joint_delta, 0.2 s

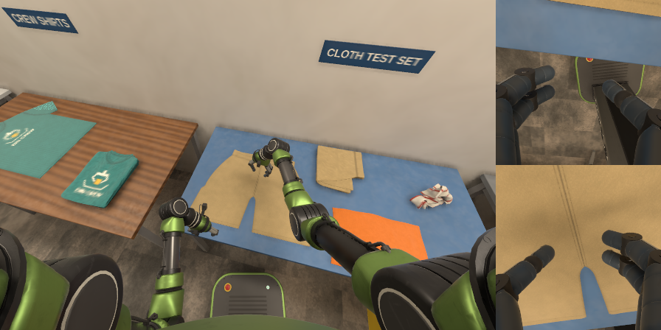R joints -9 28 60 36 -69 113, 653 -66 912, 0 0 -100, -37 -93 0, 50, tips 0 -34 145, 12 32 146, -12 32 146. L joints 7 -17 115 39 -108 79, 334 186 912, 0 0 -100, -21 -98 0, 50, tips 0 34 146, 12 -32 146, -12 -32 146. Torso joints 758. Base. Head 0 55. Camera 107 0 1753, 57 0 -82, 0 -100 0

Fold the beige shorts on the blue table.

R500499502500500500501t500500500i500500500m500500500 L500499502500500500501t500500500i500500500m500500500 B548510524 E501500
